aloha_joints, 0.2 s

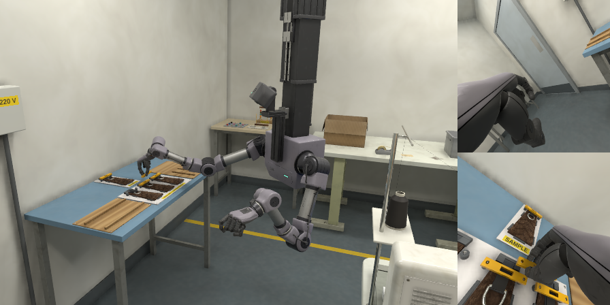R joints 59 26 56 -8 -87 35, 640 -591 60, 0 0 -100, 57 -82 0, 11, tips 15 31 124, 21 56 126, 5 59 125, -12 42 56, -28 39 51. L joints 18 11 131 7 -83 7, 545 297 69, 47 0 -88, -88 0 -47, 23, tips 15 -20 108, 23 -72 109, 5 -44 74, -11 -40 66, -27 -37 60. Torso joints 258. Base. Camera 1146 1387 773, -46 -84 -28, -88 48 1
[0.316, 0.187, 2.279, 0.127, -1.451, 0.123, 0.24, 0.015, -0.020, 0.108, 0.023, -0.072, 0.109, 0.005, -0.044, 0.074, -0.011, -0.040, 0.066, -0.027, -0.037, 0.060, 1.030, 0.445, 0.977, -0.144, -1.517, 0.609, 0.12, 0.015, 0.031, 0.124, 0.021, 0.056, 0.126, 0.005, 0.059, 0.125, -0.012, 0.042, 0.056, -0.028, 0.039, 0.051, 0.258, 0.000, 0.000, 0.000]

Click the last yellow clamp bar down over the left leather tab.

[0.311, 0.179, 2.286, 0.123, -1.456, 0.121, 0.24, 0.015, -0.020, 0.108, 0.023, -0.072, 0.109, 0.005, -0.044, 0.074, -0.012, -0.040, 0.066, -0.027, -0.037, 0.060, 1.024, 0.449, 0.986, -0.143, -1.521, 0.606, 0.00, 0.018, 0.052, 0.117, 0.020, 0.044, 0.121, 0.005, 0.052, 0.121, -0.012, 0.042, 0.056, -0.027, 0.040, 0.051, 0.258, 0.036, 0.030, 0.070]
